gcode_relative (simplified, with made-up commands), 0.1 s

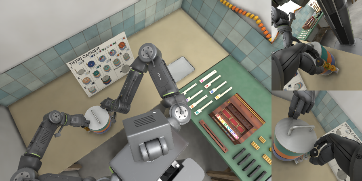R 395 -35 967, 3 1 -100, 95 30 3, 36, tips 12 15 104, 20 63 105, 5 63 105, -8 34 54, -18 32 49. L 423 134 967, -2 -3 -100, 61 79 -3, 36, tips 13 -15 104, 20 -63 105, 5 -63 105, -9 -34 55, -18 -33 50. Base. Camera 58 63 2026, 26 -26 -93, -71 -71 0

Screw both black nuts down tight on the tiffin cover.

T1 G91 G1 X0.0 Y0.0 Z0.0 A-0.1 B0.0 C8.0 S36.2
T2 G91 G1 X-0.3 Y-0.2 Z0.1 A0.1 B0.0 C6.7 S35.6
